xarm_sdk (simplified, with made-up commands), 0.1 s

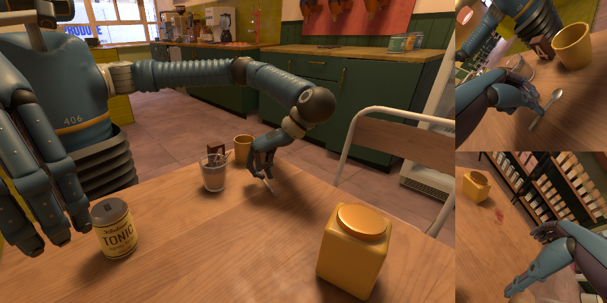R 810 -206 1089, 0 0 -100, 100 0 0, 116, tips 15 -27 139, 23 111 142, 6 111 142, -11 112 137. L 781 254 850, -7 -1 -100, 76 65 -6, 15, tips 13 -23 145, 23 -60 143, 6 -46 140, -9 -35 60. Camera 1069 -223 1225, -58 66 -48, 76 65 -4
right.set_servo_cartesian([810.0, -206.3, 1088.8, -179.9, 0.2, 90.0])
right.set_gripper_position(850)
right.move_thumb(15.0, -27.0, 138.7)
right.move_index(23.0, 110.7, 142.2)
right.move_middle(6.1, 111.0, 142.1)
right.move_ring(-10.6, 111.5, 137.5)
left.set_servo_cartesian([780.5, 253.6, 849.6, -176.5, -2.2, 130.4])
left.set_gripper_position(109)
left.move_thumb(13.3, -23.2, 144.5)
left.move_index(23.4, -59.8, 142.7)
left.move_middle(6.0, -46.4, 140.0)
left.move_ring(-9.0, -34.6, 60.4)

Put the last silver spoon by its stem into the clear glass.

right.set_servo_cartesian([809.9, -206.1, 1089.0, -180.0, 0.2, 90.0])
left.set_servo_cartesian([781.4, 254.8, 841.4, -176.4, -2.2, 129.9])
left.set_gripper_position(107)
left.move_thumb(13.3, -23.0, 144.5)
left.move_index(23.3, -60.4, 142.6)
left.move_middle(6.0, -45.6, 140.1)
left.move_ring(-9.0, -34.3, 60.7)
